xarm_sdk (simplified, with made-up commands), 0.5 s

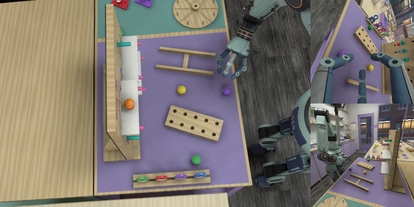R 328 -228 120, 45 71 -54, 88 -24 41, 48, tips 0 -32 146, 28 16 146, -28 16 147. Base. Camera 573 342 1368, 3 -35 -94, -100 6 -6
arm.set_servo_cartesian([328.1, -227.6, 120.1, 142.5, -47.1, 104.1])
arm.set_gripper_position(287)
arm.move_thumb(0.0, -31.7, 146.2)
arm.move_index(28.0, 15.9, 146.4)
arm.move_middle(-27.6, 16.2, 146.5)
base.move(0.0, 0.0, 0.0)

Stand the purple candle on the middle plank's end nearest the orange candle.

arm.set_servo_cartesian([292.2, -237.0, 59.6, 143.1, -47.2, 105.6])
arm.move_thumb(0.0, -31.2, 146.1)
arm.move_index(28.1, 15.9, 146.4)
arm.move_middle(-27.7, 16.3, 146.5)
